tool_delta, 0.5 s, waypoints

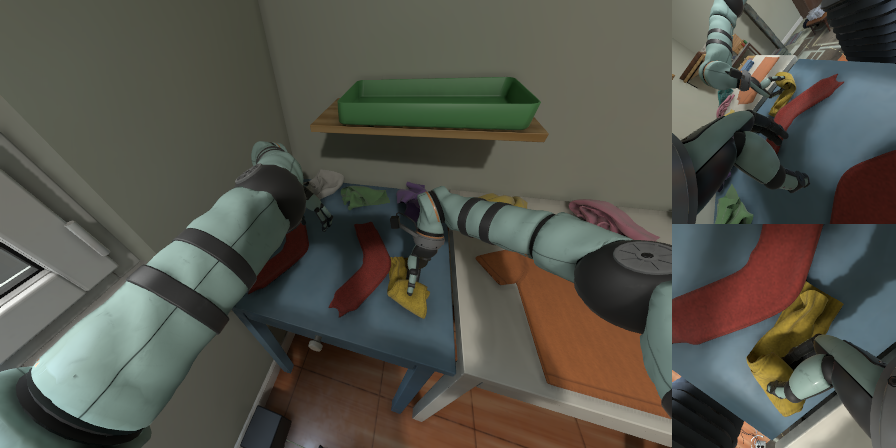R 136 482 273, -34 45 -83, 17 89 41, 12, tips 13 27 105, 18 50 106, 3 51 105. L -93 417 449, 1 100 0, -91 1 40, 53, tips 13 -7 105, 18 -72 105, 3 -72 105. Base. Head 17 29. Camera 1259, -5 68 73, 100 8 0

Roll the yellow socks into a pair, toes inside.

R499505496466500500506t499498500i500504500m500504500 L500500500500500499500t500500500i500500500m500501500 B500500500 E496500
